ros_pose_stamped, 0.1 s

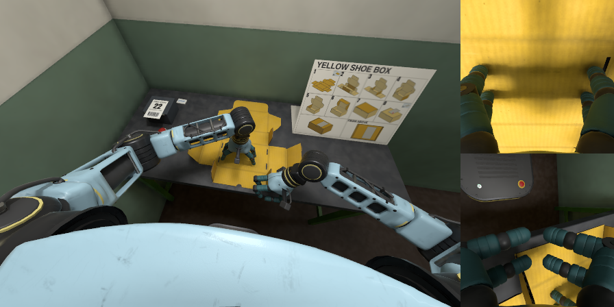R 286 -75 31, -18 47 -86, 10 88 46, 12, tips 18 -14 109, 19 14 109, -19 14 109, -19 -14 109. L 436 26 14, 1 0 -100, 1 100 0, 112, tips 18 67 131, 19 -66 131, -19 -66 131, -19 67 131. Base. Camera 116 10 588, 50 8 -86, 16 -99 0
right_pose: {position: {x: 0.2856, y: -0.0748, z: 0.0306}, orientation: {x: -0.027, y: -0.965, z: -0.242, w: 0.101}}
right_gripper: {position: 0.0117}
right_thumb: {thumb_x: 0.0184, thumb_y: -0.0141, thumb_z: 0.1094}
right_index: {index_x: 0.0186, index_y: 0.0138, index_z: 0.1094}
right_middle: {middle_x: -0.0186, middle_y: 0.0138, middle_z: 0.1094}
right_ring: {ring_x: -0.0186, ring_y: -0.0143, ring_z: 0.1091}
left_pose: {position: {x: 0.4360, y: 0.0259, z: 0.0142}, orientation: {x: 0.003, y: 1.000, z: 0.000, w: 0.003}}
left_gripper: {position: 0.1117}
left_thumb: {thumb_x: 0.0185, thumb_y: 0.0669, thumb_z: 0.1308}
left_index: {index_x: 0.0186, index_y: -0.0665, index_z: 0.1309}
left_middle: {middle_x: -0.0186, middle_y: -0.0664, middle_z: 0.1309}
left_ring: {ring_x: -0.0186, ring_y: 0.0671, ring_z: 0.1306}
base: {forward: 0.0000, left: 0.0000, turn_left: 0.000}

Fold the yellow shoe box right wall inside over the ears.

right_pose: {position: {x: 0.2992, y: -0.0742, z: 0.0483}, orientation: {x: -0.027, y: -0.964, z: -0.241, w: 0.105}}
right_gripper: {position: 0.0116}
right_thumb: {thumb_x: 0.0184, thumb_y: -0.0140, thumb_z: 0.1093}
right_index: {index_x: 0.0186, index_y: 0.0141, index_z: 0.1094}
right_middle: {middle_x: -0.0186, middle_y: 0.0141, middle_z: 0.1094}
right_ring: {ring_x: -0.0186, ring_y: -0.0149, ring_z: 0.1094}
left_pose: {position: {x: 0.4355, y: 0.0265, z: 0.0067}, orientation: {x: 0.003, y: 1.000, z: 0.002, w: 0.001}}
left_thumb: {thumb_x: 0.0185, thumb_y: 0.0660, thumb_z: 0.1312}
left_index: {index_x: 0.0186, index_y: -0.0660, index_z: 0.1311}
left_middle: {middle_x: -0.0186, middle_y: -0.0660, middle_z: 0.1312}
left_ring: {ring_x: -0.0186, ring_y: 0.0664, ring_z: 0.1308}
base: {forward: 0.0001, left: 0.0000, turn_left: 0.000}
